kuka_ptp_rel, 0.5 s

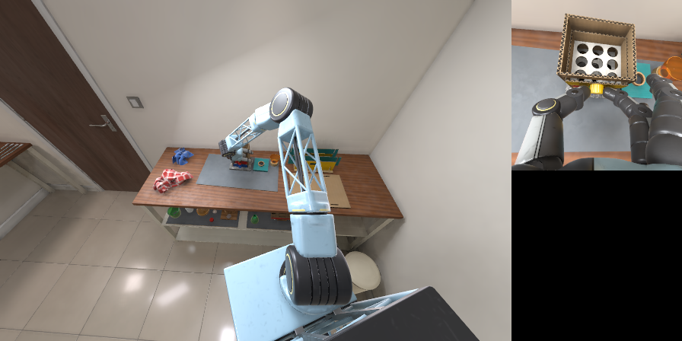R joints 18 61 37 95 75 -47 18, 899 4 938, 51 -32 -80, -42 -90 9, 20, tips 0 -23 176, 30 93 176, 0 20 178, -30 93 176. Torso joints 631. Camera 15 177 1780, 63 -22 -74, -32 -95 0

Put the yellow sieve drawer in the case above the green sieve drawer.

PTP_REL {A1 0.45, A2 0.56, A3 0.65, A4 -1.03, A5 0.28, A6 -0.24, A7 -1.28}
GRIP(31.3)
SET_thumb({thumb_x 0.0, thumb_y -9.7, thumb_z 1.2})
SET_index({index_x 0.0, index_y 6.6, index_z -2.8})
SET_middle({middle_x 0.0, middle_y 12.2, middle_z 1.4})
SET_ring({ring_x 0.0, ring_y 7.3, ring_z -2.3})
SET_torso({t1 -1.2})
